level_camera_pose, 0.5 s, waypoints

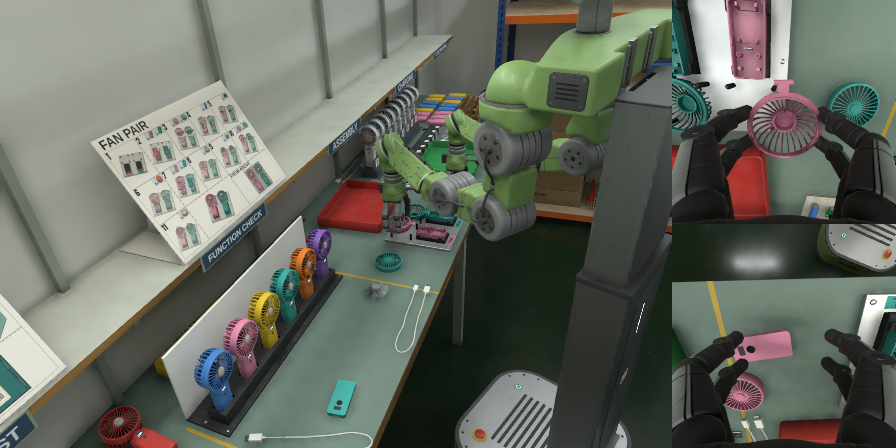R 349 861 1598, 1 100 1, -43 1 -90, 90, tips 19 -53 147, 18 54 146, -18 53 146, -18 -53 147. L 112 830 1359, 4 100 -3, -40 -1 -91, 69, tips 19 43 146, 18 -42 146, -18 -41 146, -18 43 146. Base. Camera 913, -5 51 86, 99 10 0
R587715649501600501457501410090t500500500i500500500m500500500r500500500 L528707590504600497460499409069t500500500i500500500m500500500r500500500 B500500500

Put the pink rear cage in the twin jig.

R587715650501600501457501410091t500499500 L534709601500600500457500410054t499471494i501545486m501545485r501452484
